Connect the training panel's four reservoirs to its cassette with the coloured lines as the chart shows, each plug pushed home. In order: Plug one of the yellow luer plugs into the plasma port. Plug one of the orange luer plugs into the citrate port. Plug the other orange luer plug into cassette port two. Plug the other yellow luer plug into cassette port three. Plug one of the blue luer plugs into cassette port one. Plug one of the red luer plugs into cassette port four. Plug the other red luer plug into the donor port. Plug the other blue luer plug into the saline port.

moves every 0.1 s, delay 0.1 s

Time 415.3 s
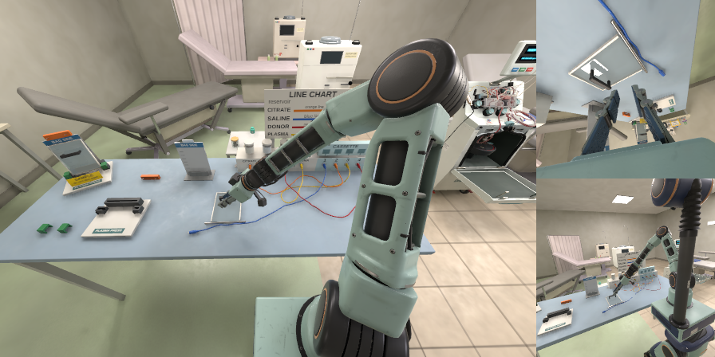C545 R452639358438577514477500403030e544519319

R467509473500482501500e475508512
R467511473500482501500e474510513
R469514474500482500500e474513515
R472517477500483500500e474516516
R478520485500487500500
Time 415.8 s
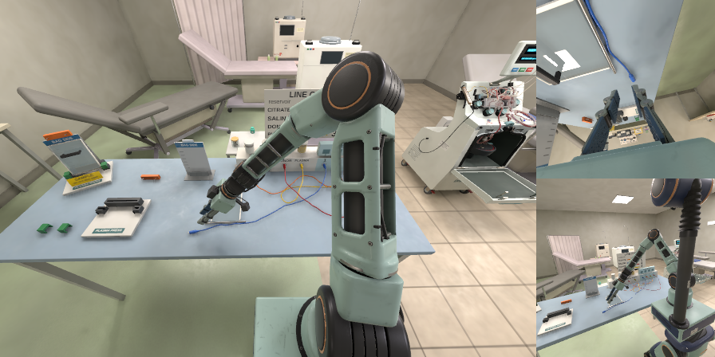C545 R434645343436577492512500401030e529525327

R487520493500492500500
R494513498
hold
hold
hold
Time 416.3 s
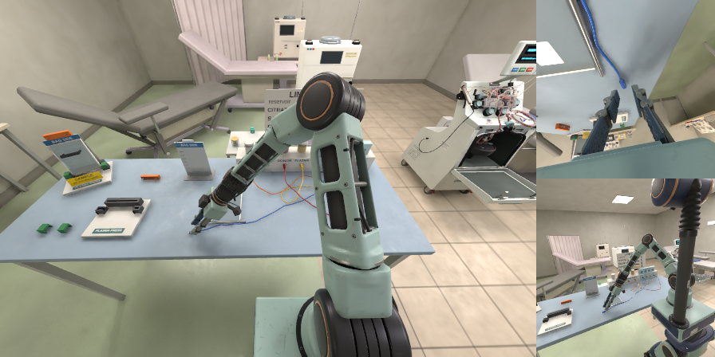C545 R429652340438577486522500402030e525530331

R497509500500500501492
R494518500
R494519500
R495514500
R497507500
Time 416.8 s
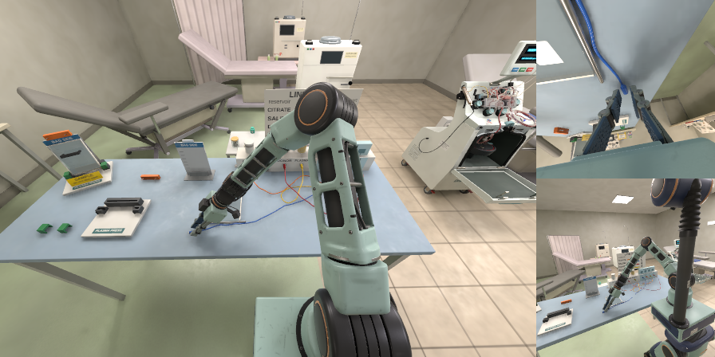C545 R427658340437576485522500402022e525538336

hold
R499502500500500499478
hold
hold
hold
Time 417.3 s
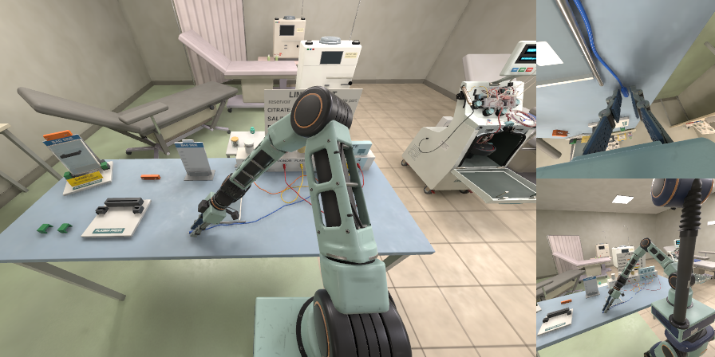C545 R426659340437577485522500403012e524537336

hold
hold
hold
hold
hold
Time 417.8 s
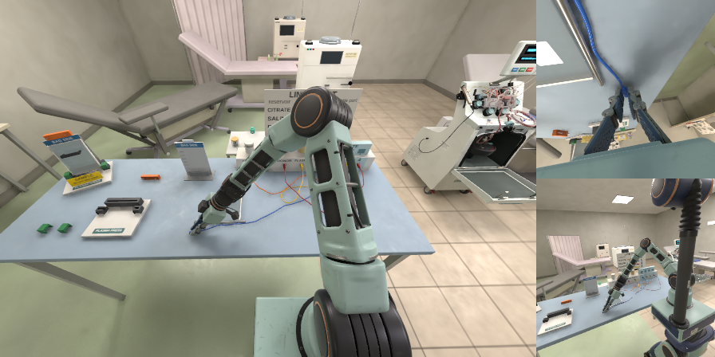C545 R426659340437576485522500403011e524537336

hold
R502489501500502500500
R506477502500506499500
R517473505500511499500
R527476509500516498500
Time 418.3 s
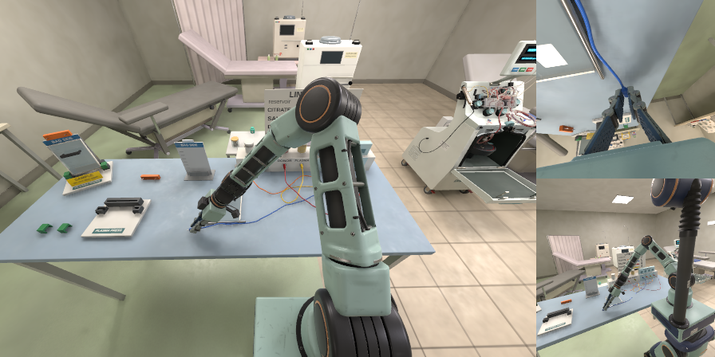C545 R430652341437577492513500401011e528530331

R533481512500517498500
R535485512500517498500
R536488512499517498500
R537489513499518499500
R537490514500518499500
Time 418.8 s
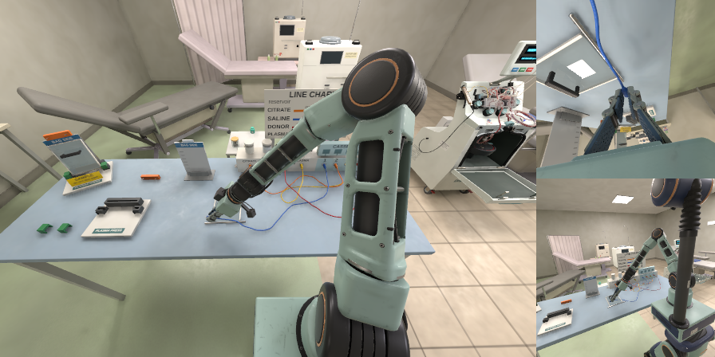C545 R449643348440579512479500402011e545520321

R537492515500517498500
R536493518499518498500
R534494520499518499500e521496486
R533496524500518500500e521500491
R532498526500518500500e516501493
